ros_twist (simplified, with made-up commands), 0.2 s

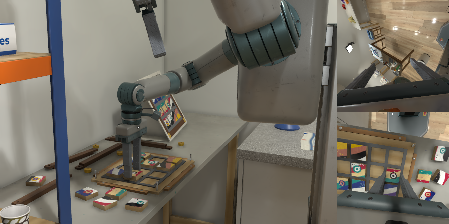R 488 -199 37, 0 0 -100, 15 99 0, 49. L 273 261 519, -41 65 -64, -1 -70 -71, 128. Base. Camera 35 999 539, 26 -94 -23, -96 -27 1

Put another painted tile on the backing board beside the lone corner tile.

right_twist: {linear: {x: 0.000, y: 0.002, z: -0.023}, angular: {x: 0.00, y: 0.00, z: 0.00}}
right_gripper: {position: 0.039}
left_twist: {linear: {x: 0.000, y: 0.000, z: 0.000}, angular: {x: 0.00, y: 0.00, z: 0.00}}
left_gripper: {position: 0.128}
cmd_vel: {linear: {x: 0.000, y: 0.000}, angular: {z: 0.00}}
